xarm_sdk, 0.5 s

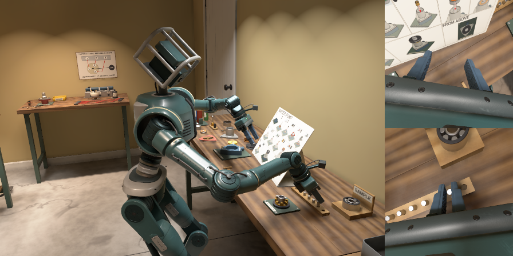R 653 -166 48, 58 10 -81, 16 -99 -1, 11. L 429 190 164, 51 -19 -84, -37 -93 -1, 63. Base. Camera 302 -1280 676, -11 95 -29, 99 11 -3
right.set_servo_cartesian([653.1, -166.2, 47.5, -179.5, -36.3, 8.9])
right.set_gripper_position(85)
left.set_servo_cartesian([429.1, 189.9, 164.2, -179.4, -32.9, -21.9])
left.set_gripper_position(489)
base.move(0.0, 0.0, 0.0)

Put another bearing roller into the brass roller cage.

right.set_servo_cartesian([593.3, -163.7, 89.2, -179.5, -36.3, 8.9])
right.set_gripper_position(62)
left.set_servo_cartesian([428.9, 189.7, 164.1, -179.4, -32.9, -21.9])
base.move(0.0, 0.2, 0.0)
